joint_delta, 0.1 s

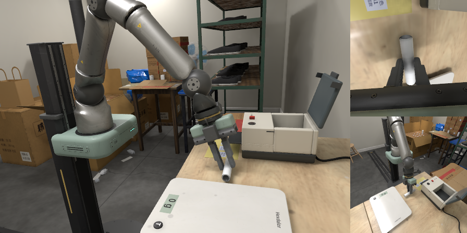R joints 32 35 16 103 -27 22 93, 604 -205 28, 35 -14 -93, 94 1 35, 19. Torso joints 505. Camera 676 -763 341, -33 90 -30, 94 32 -8

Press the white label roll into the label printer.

R518460523496526535480495
